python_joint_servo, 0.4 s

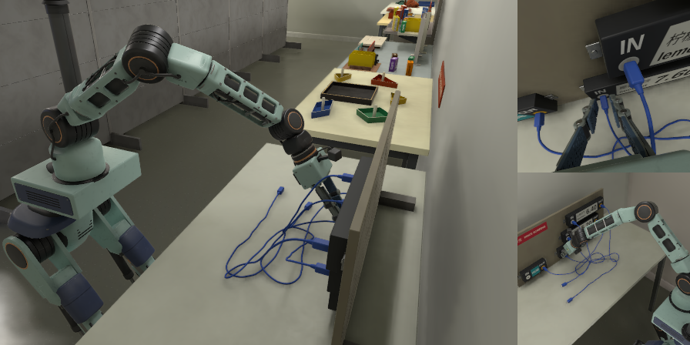R joints 9 50 37 86 103 -32 70, 743 145 87, 60 0 -80, 0 -100 0, 28. Torso joints 303. Base. Camera 845 -712 666, -32 82 -48, 93 38 2
arm.servo_j([0.158, 0.876, 0.645, 1.501, 1.793, -0.565, 1.229])
arm.gripper.move(0.028)
torso.move(0.303)
base.move(0.000, 0.000, 0.000)

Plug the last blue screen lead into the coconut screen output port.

arm.servo_j([0.169, 0.824, 0.645, 1.571, 1.784, -0.550, 1.266])
